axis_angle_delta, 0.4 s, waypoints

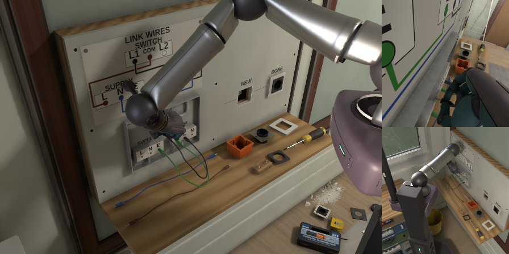R 577 -145 191, 30 -29 -91, -70 -72 0, 0, tips 18 38 106, 19 56 108, 7 46 61, -10 44 55, -22 42 50. Base. Camera 381 665 802, 11 -81 -57, -99 -14 0

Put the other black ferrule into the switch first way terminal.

position: 0.7 -0.7 0.2; rotation: -0.60 -0.71 -0.37 0.2; thumb: 0.5 2.6 -2.0; index: 0.7 -2.5 -2.2; middle: 0.0 0.0 0.1; ring: 0.0 0.0 0.0; little: 0.0 0.0 0.1
base: 0.0 0.0 0.0
